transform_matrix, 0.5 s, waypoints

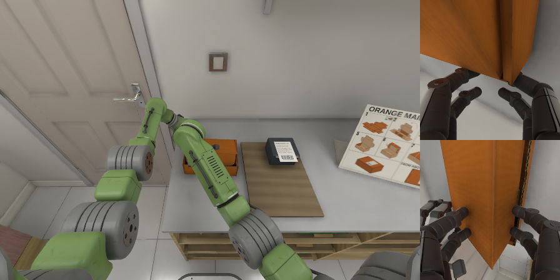R 577 57 965, 44 -1 -90, -90 2 -44, 62, tips 18 -38 146, 18 40 147, -18 39 147, -18 -38 146. L 724 70 917, 16 -58 -79, 19 81 -56, 26, tips 19 21 147, 18 -21 147, -18 -21 147, -18 21 146. Base. Head 0 48. Camera 112 1 1569, 67 0 -75, 0 -100 0
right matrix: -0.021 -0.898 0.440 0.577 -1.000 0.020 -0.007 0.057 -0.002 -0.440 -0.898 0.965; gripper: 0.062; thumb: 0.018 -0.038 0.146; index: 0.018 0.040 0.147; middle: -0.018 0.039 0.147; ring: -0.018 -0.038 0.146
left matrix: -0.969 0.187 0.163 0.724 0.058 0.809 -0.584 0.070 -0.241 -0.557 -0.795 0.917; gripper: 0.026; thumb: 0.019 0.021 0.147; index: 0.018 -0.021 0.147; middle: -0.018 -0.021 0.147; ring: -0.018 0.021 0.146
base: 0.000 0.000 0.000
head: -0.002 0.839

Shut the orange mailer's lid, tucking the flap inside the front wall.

right matrix: -0.048 -0.977 0.210 0.569 -0.999 0.047 -0.011 0.053 0.001 -0.210 -0.978 0.952; gripper: 0.055; thumb: 0.018 -0.038 0.147; index: 0.018 0.034 0.147; middle: -0.018 0.036 0.147; ring: -0.018 -0.037 0.147
left matrix: -0.969 0.190 0.160 0.724 0.062 0.810 -0.584 0.070 -0.240 -0.555 -0.796 0.913; index: 0.018 -0.021 0.146; middle: -0.018 -0.020 0.147; ring: -0.018 0.022 0.146
